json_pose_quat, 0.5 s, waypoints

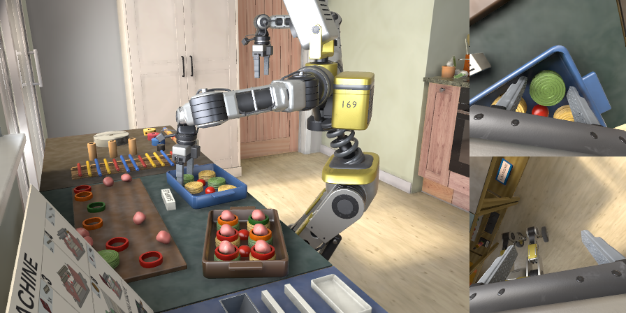R 349 -308 311, 0 0 -100, 0 -100 0, 110. L 430 251 28, 9 1 -100, 9 -100 0, 69. Base. Camera -219 1364 502, 37 -88 -30, -92 -38 -2
{"right": {"position": [0.349, -0.308, 0.311], "rotation": [0.000, -1.000, 0.000, 0.000], "gripper": 0.110}, "left": {"position": [0.430, 0.251, 0.028], "rotation": [0.002, -0.998, -0.043, -0.045], "gripper": 0.069}, "base": [0.000, 0.000, 0.000]}

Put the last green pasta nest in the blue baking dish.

{"left": {"position": [0.428, 0.259, 0.059], "rotation": [0.004, -0.998, -0.043, -0.042]}}
